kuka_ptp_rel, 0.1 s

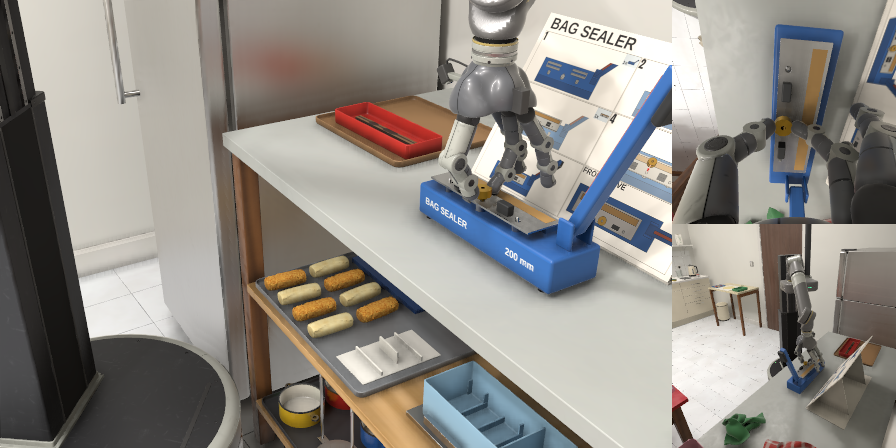R joints 21 75 13 56 -32 59 -61, 745 -175 96, 0 0 -100, 79 62 0, 19, tips 0 -23 175, 30 95 176, 0 19 178, -30 95 176. Torso joints 945. Base. Camera 666 -1195 547, -11 88 -46, 99 12 -1

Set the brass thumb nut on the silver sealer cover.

PTP_REL {A1 -1.02, A2 -0.04, A3 -2.10, A4 -0.23, A5 2.65, A6 -0.09, A7 10.24}
GRIP(4.6)
